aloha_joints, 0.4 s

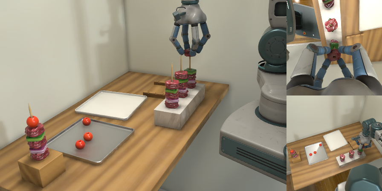R joints 54 -75 -7 113 0 74 53, 427 -32 202, -1 0 -100, 84 -54 0, 35, tips 0 -28 157, 30 0 157, 0 27 157, -29 0 157. Torso joints 510. Base. Camera -252 828 507, 68 -62 -40, -69 -72 -5
[0.943, -1.308, -0.115, 1.966, 0.003, 1.299, 0.932, 0.22, 0.000, -0.028, 0.157, 0.030, 0.000, 0.157, 0.000, 0.027, 0.157, -0.029, 0.000, 0.157, 0.510, 0.000, 0.000, 0.000]

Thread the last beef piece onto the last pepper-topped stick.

[0.958, -1.319, -0.064, 2.100, -0.001, 1.112, 0.932, 0.13, 0.000, -0.025, 0.156, 0.025, 0.000, 0.155, -0.002, 0.022, 0.155, -0.022, 0.000, 0.155, 0.510, 0.000, 0.000, -0.001]
